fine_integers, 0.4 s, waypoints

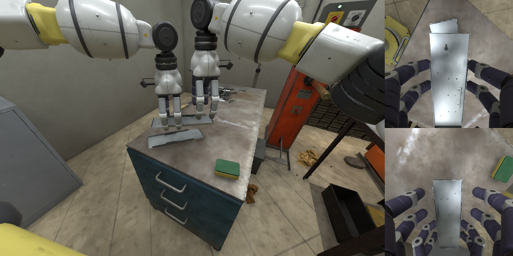R 745 110 187, 0 0 -100, -94 -34 0, 115, tips 29 -70 235, 29 70 235, -29 70 235, -29 -70 234. L 696 251 125, 0 -1 -100, 94 34 0, 85, tips 29 55 234, 29 -56 234, -29 -55 234, -29 56 234. Camera 187 22 460, 79 20 -58, 24 -97 0
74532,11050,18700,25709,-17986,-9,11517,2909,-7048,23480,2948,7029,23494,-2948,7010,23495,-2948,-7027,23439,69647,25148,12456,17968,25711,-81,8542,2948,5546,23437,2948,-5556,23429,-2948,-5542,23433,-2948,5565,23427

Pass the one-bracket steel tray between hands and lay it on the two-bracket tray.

77100,1066,21333,25707,-18012,-15,11538,2912,-7073,23494,2948,7024,23447,-2948,7123,23483,-2948,-7122,23511,68067,28493,8624,15952,26958,-55,7097,2948,3333,22976,2948,-2331,22673,-2948,-2316,22673,-2948,2341,22669
